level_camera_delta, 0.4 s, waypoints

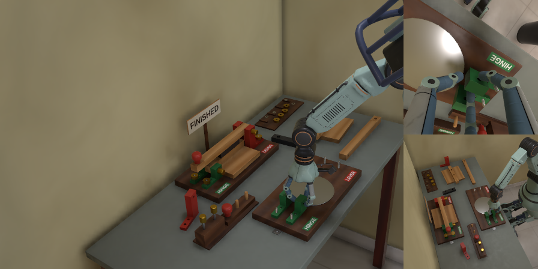R 234 1076 1300, -2 100 -2, -63 -3 -78, 35, tips 0 -24 147, 22 13 147, -23 13 146. Base. Camera 1150, -5 52 85, 100 9 0

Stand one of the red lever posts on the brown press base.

R500445500500500500498t500500500i500500500m501499500
